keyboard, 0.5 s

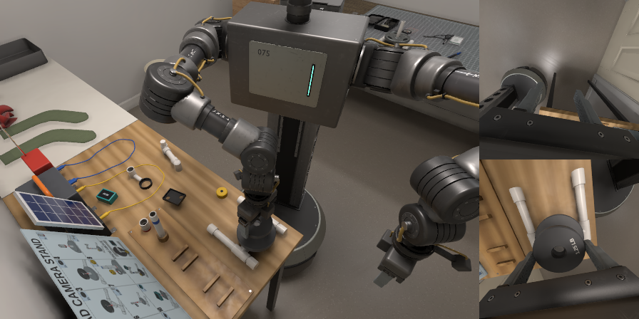R 32 721 421, 0 100 0, 67 0 74, 93. L 316 644 250, 0 100 1, -67 0 -74, 60. Base. Camera 1587, -2 73 68, 100 2 0

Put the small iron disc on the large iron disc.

R> f24 x10
